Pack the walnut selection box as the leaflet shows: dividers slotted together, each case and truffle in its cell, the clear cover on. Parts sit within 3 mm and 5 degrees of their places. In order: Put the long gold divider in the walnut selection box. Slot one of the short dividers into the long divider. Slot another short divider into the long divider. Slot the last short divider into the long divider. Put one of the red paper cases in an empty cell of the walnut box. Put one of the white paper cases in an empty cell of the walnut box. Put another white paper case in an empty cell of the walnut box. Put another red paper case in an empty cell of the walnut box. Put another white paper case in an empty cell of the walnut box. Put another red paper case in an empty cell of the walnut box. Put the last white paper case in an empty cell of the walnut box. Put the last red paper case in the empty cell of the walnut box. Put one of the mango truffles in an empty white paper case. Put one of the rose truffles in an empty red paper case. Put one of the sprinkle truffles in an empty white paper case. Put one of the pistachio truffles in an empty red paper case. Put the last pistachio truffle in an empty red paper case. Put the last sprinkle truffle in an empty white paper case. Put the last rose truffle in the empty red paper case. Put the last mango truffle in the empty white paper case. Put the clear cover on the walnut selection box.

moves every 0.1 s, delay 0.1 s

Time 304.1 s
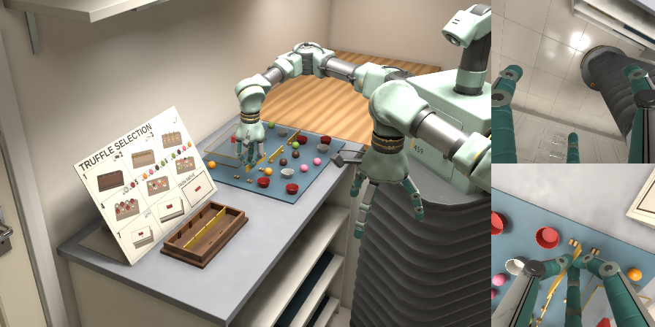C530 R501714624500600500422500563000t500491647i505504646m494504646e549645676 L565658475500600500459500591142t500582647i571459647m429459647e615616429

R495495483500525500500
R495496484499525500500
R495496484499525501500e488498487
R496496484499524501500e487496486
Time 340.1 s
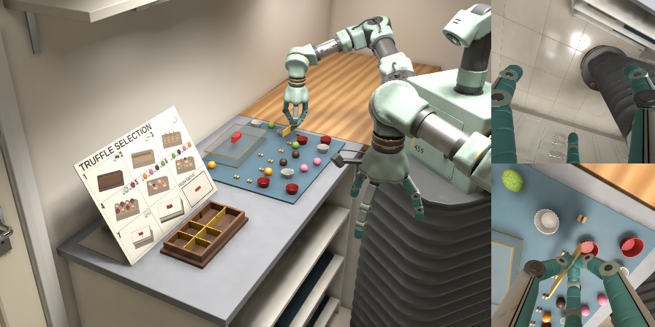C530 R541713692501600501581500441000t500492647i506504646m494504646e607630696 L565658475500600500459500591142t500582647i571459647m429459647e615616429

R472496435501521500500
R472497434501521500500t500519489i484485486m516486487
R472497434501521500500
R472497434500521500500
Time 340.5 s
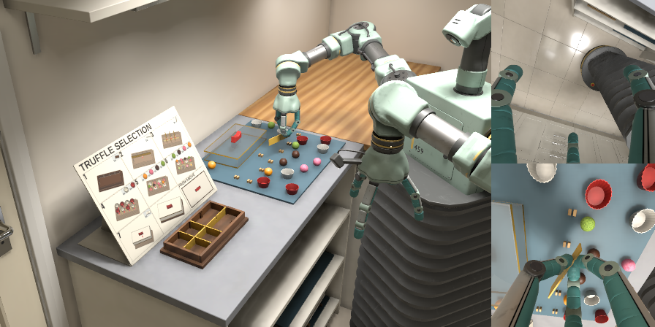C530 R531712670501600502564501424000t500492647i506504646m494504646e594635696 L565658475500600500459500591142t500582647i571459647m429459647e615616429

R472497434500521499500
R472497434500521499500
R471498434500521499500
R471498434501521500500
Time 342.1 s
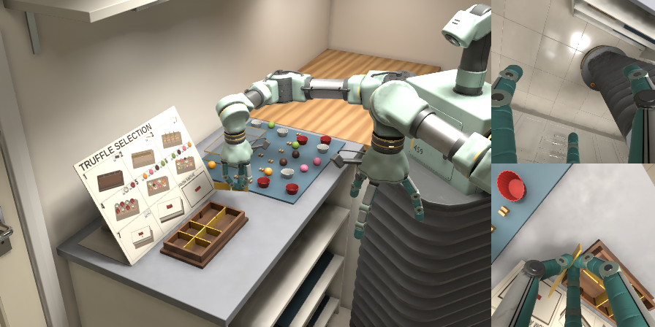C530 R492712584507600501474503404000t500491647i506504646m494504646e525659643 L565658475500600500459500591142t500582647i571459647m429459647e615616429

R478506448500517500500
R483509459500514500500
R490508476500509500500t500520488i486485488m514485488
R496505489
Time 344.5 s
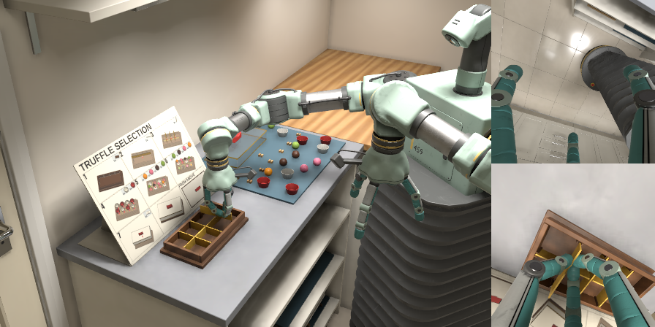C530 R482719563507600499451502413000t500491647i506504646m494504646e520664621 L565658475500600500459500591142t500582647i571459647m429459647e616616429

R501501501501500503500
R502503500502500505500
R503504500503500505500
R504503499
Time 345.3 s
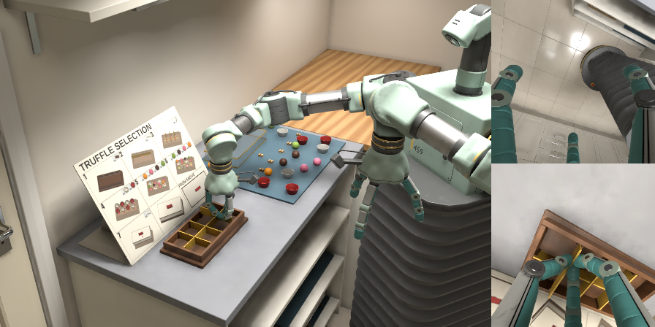C530 R482722562502600502451502413000t500491647i506504646m494504646e520666621 L565658475500600500459500591142t500582647i571459647m429459647e616616429

hold
hold
R501502501
R501505501
R501507501
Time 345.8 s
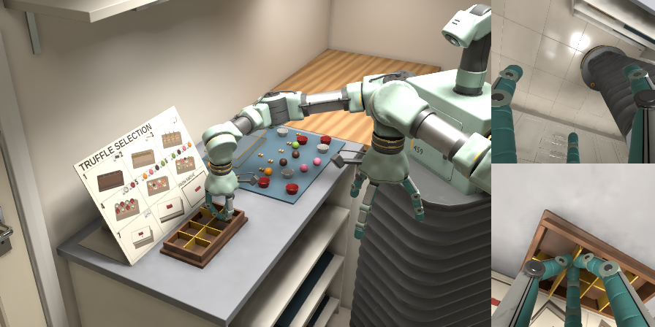C530 R482723562502600502451502413000t500491647i506504646m494504646e520666621 L565658475500600500459500591142t500582647i571459647m429459647e616616429

R501507501
R501506501500500501500
Rt500517490i492488492m509488492
Rt500506497i497496498m503496498
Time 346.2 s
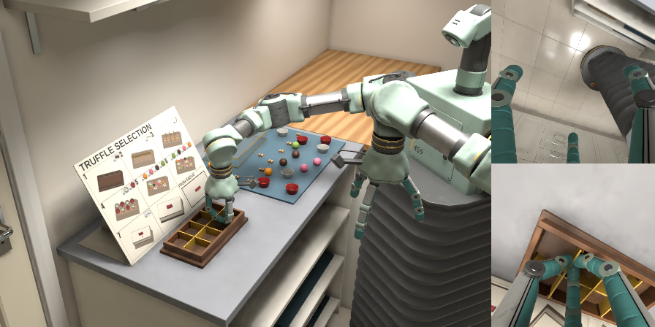C530 R482725562502600502451502413000t500491647i506504646m494504646e520668621 L566658475500600500459500591142t500582647i571459647m429459647e616616429

Rt500499500i501500500m499500500
Rt500498500i502501500m498501500
Rt500497500i503501500m497501500
Rt500496500i504501500m496501500
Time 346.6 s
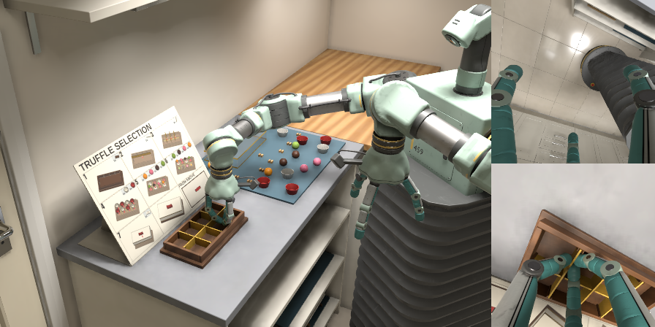C530 R482725562501600502451502413003t500489647i508506647m493506646e520668621 L566658475500600500459500591142t500582647i571459647m429459647e616616429

Rt500495499i506502500m494502500
R501499500t500497500i506502500m493502501
Rt500499500
Rm494502501
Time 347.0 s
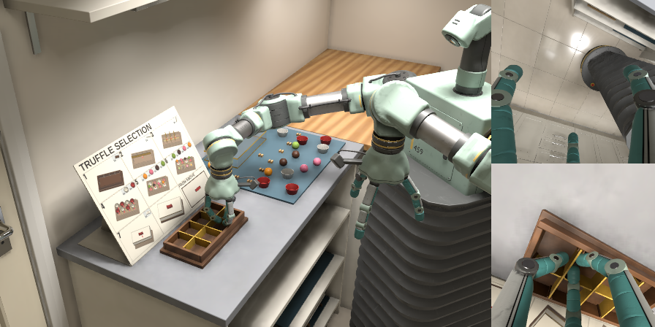C530 R482726563501600502451502413011t500484647i511507645m489507645e520668621 L566658475500600500459500591142t500582647i571459647m429459647e616616429

Ri505502502
Rm494502502
hold
Ri506502502m494502503
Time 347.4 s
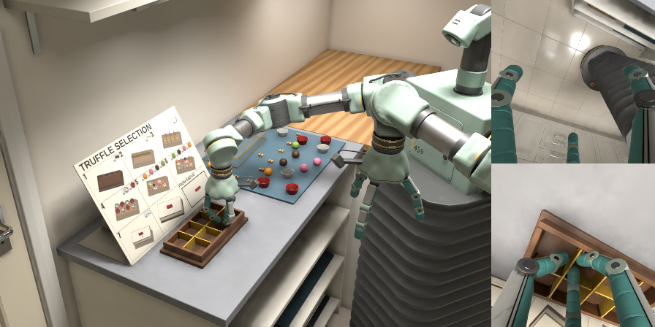C530 R482725562501600502451502413012t500485647i511507645m488507645e520668621 L566658475500600500459500591142t500582647i571459647m429459647e616616429

Rm493502503
Ri507502503
Rm493502503
R501493501
R501480501i507502503m492502503
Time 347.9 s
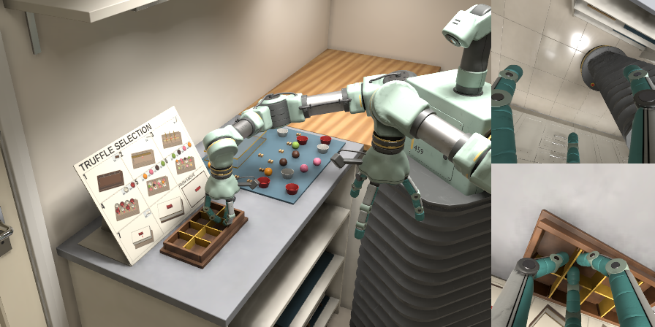C530 R482725562501600502451502413013t500485647i512507646m488507646e520668621 L566658475500600500459500591142t500582647i571459647m429459647e615616429

R508469507501498500500
R521464517500494500500i501500500m499500500
R526470521500492500500i497499499m504499499
R520482517i496499498m505499498
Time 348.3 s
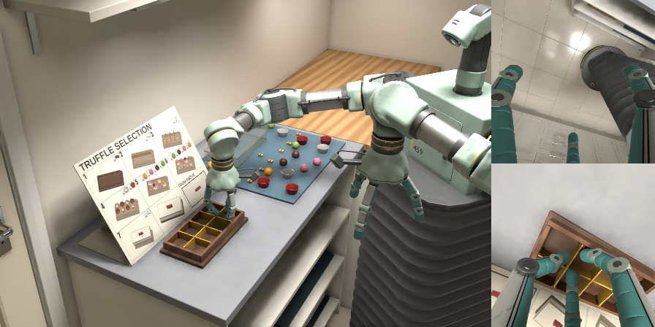C530 R484718564501600502453502412022t500485647i518509648m481509648e520664624 L565658475500600500459500591142t500582647i571459647m429459647e615616429

R510491509500497500500m504499499
hold
Ri499500500
hold
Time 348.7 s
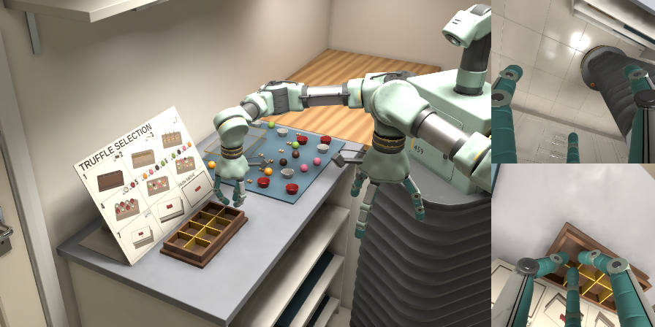C530 R489713569500600502458502409016t500484647i514508647m486508647e521661630 L566658475500600500459500591142t500582647i571459647m429459647e616616429

R502499500
Rt500491503i508504503m492505503
Rt500469506i526515506m474515506
Rt500447503i545526503m455526503
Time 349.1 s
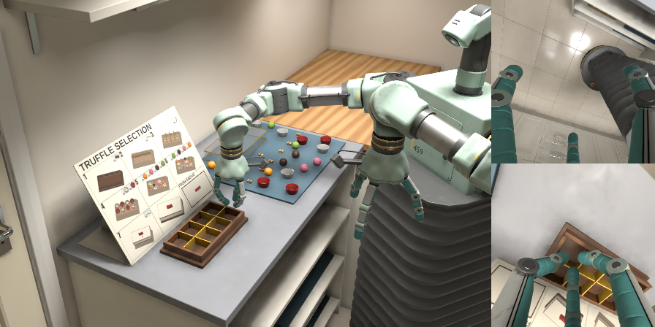C530 R489714568501600502458502409019t500483648i515509647m485509648e521661630 L565658475500600500459500591142t500582647i571459647m429459647e615616429

Rt500448497i548528497m453528497
Rt500465494i534520494m466520494
Rt500482494m483510494
Rt500492497
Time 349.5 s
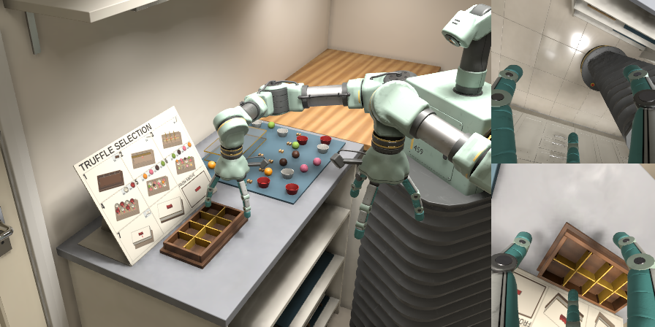C530 R489714568501600502458502409134t500424649i565538650m435538650e521661630 L565658475500600500459500591142t500582647i571459647m429459647e616616429

hold
Rt500501500
R503498501500499500500t500501501
R511494509500497500500
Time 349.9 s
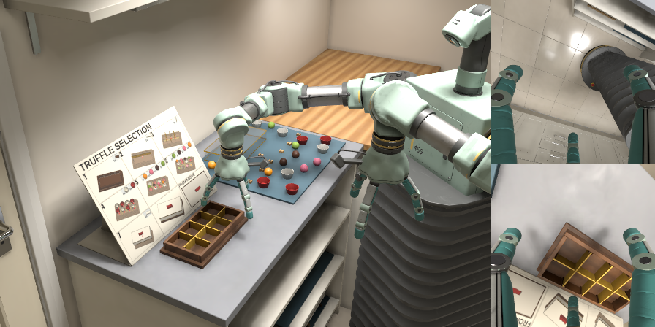C530 R489714568501600502458502409142t500417646i571541647m429541647e521661630 L566658475500600500459500591142t500582647i571459647m429459647e616616429

R522490519500493500500t500505500i496498499m504498500
R536490532499490500500t500512500i490494499m511494500
R547493541499487500500m510494500
R554498547499485500500t500509500i491495500m509494500
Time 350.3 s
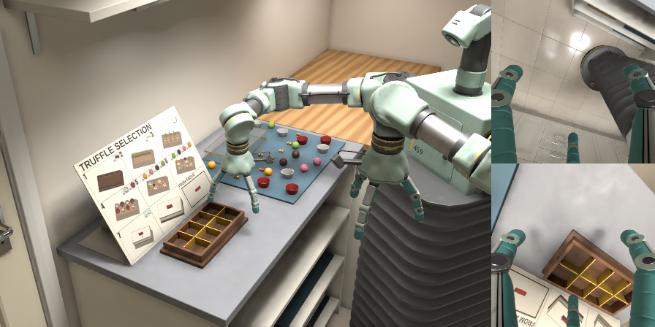C530 R494712573501600502464502407136t500424647i566538647m434538647e523660637 L565658475500600500459500591142t500582647i571459647m429459647e616616429

R556501548500485500500t500506500i490494500m509494500
R556504548500485500500t500506500i490494500m510494500
R556505548500485500500t500506500i490494500m510495500
R555507547499485499500t500507500i490494500m510495500
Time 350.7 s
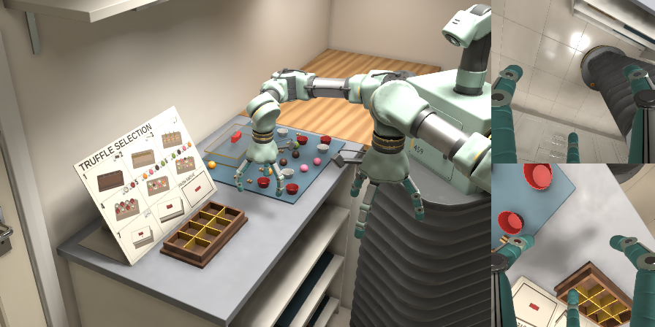C530 R512712589499600501480501402110t500434647i553531647m447531647e532660655 L566658475500600500459500591142t500582647i571459647m429459647e616616429

R552509545499485499500t500507500i490494500m510494500
R545513538500487499500t500508499i490494499m510494499
R535514529500489500500t500508500i490494495m510494495
R522511517t500509500i489494491m510494491
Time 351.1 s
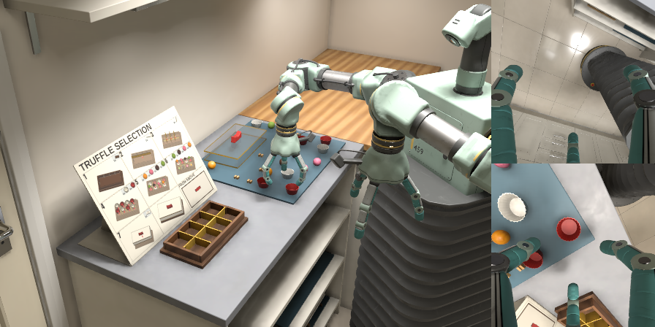C530 R529715604500600500497500400086t500443647i542524646m458524647e546658672 L566658475500600500459500591142t500582647i571459647m429459647e615616429

R511506508t500509500i489494487m511494487
Rt500511496i496498494m504498494
Rt500512492i497498495m503498495
Rt500512489i498499498m502499498
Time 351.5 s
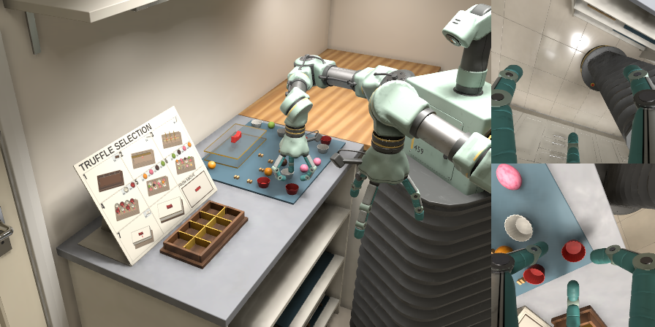C530 R534718608500600500502500400058t500455646i529517635m471517635e551657677 L565658475500600500459500591142t500582647i571459647m429459647e615616429

Rt500510493i498499499m502499499
Rt500507500i493496496m507496496
Rt500499499i500500499m501500499
R501498500t500500496
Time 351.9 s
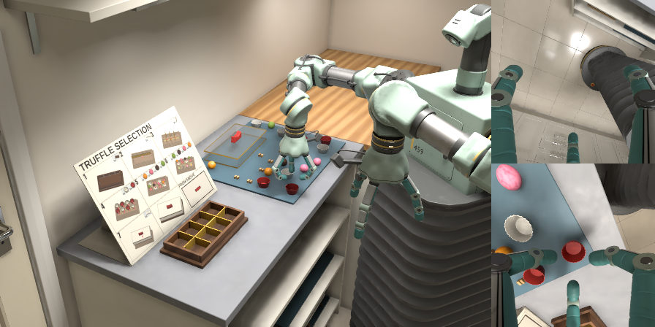C530 R534718608500600500502500400045t500469637i526515633m474515633e551657677 L565658475500600500459500591142t500582647i571459647m429459647e615616429

R501499500500496500500t500500498i499499500m501499500
R501499500500489500500t500498500i501501501m498501501
R502500499500482500500t500500499
R502501499500478500500
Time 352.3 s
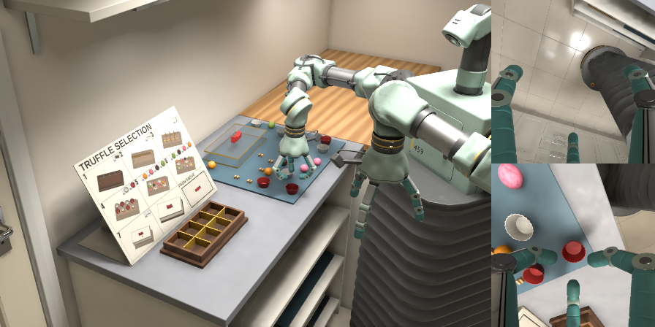C530 R534718608500600500506500400043t500468635i525514632m475514632e551656677 L565658475500600500459500591142t500582647i571459647m429459647e615616429

R502501499500477500500t500502498
R502501499500477500500
R502505499500479500500
R502513499500485500500
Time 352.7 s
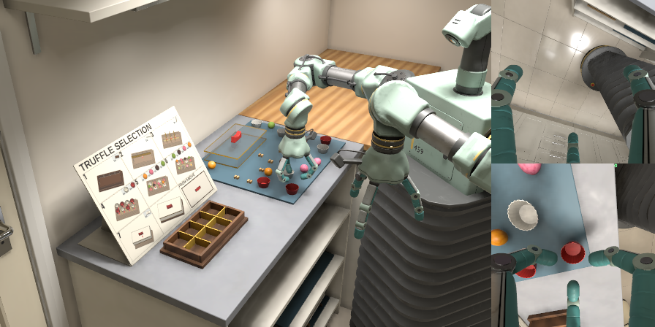C530 R534719608500600500531500405046t500469633i526516633m473516633e551656677 L565658475500600500459500591142t500582647i571459647m429459647e615616429

R502521500500491500500
R501524500
R501520500
hold
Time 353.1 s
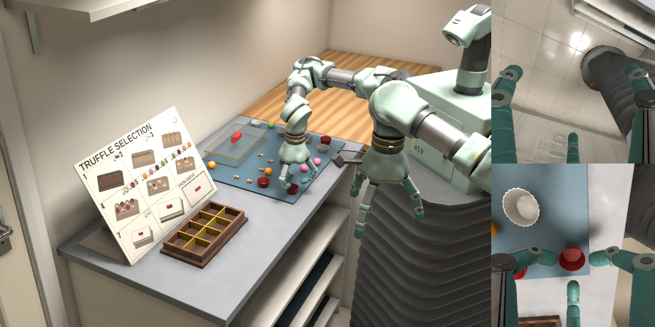C530 R535725608500600500544500410046t500469633i526516633m473516633e550658676 L565658475500600500459500591142t500582647i571459647m429459647e615616429

hold
hold
Rt500503500i496497500m504497500
R501499500
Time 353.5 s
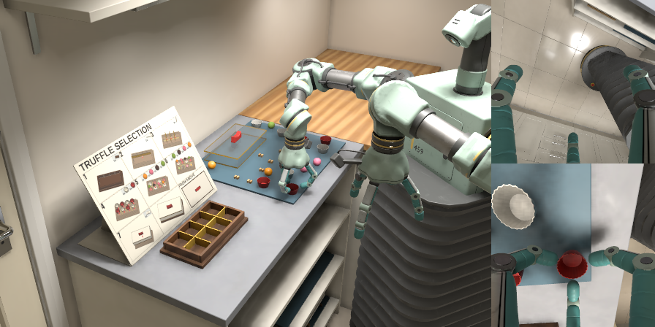C530 R535728608500600500544500410046t500469633i526516633m473516633e550660676 L565658475500600500459500591142t500582647i571459647m429459647e615616429

Ri496497500m504497500
Rt500506500i496498500m505498500
Ri496498500m505498500
Ri496498500m505498500
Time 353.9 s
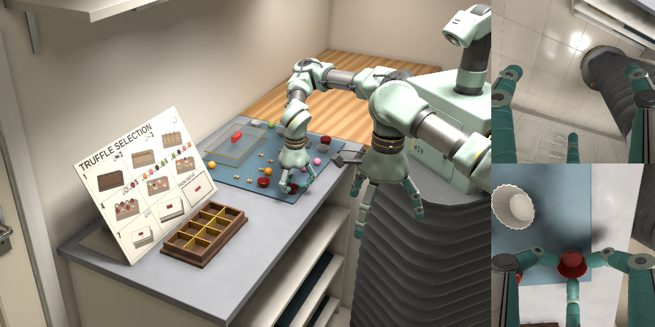C530 R535728608500600500544500410036t500473633i522512633m478513633e551660676 L565658475500600500459500591142t500582647i571459647m429459647e615616429

Rt500500498i497498498m502498498
Rt500502497i495497496m505497496
hold
Rm505498497
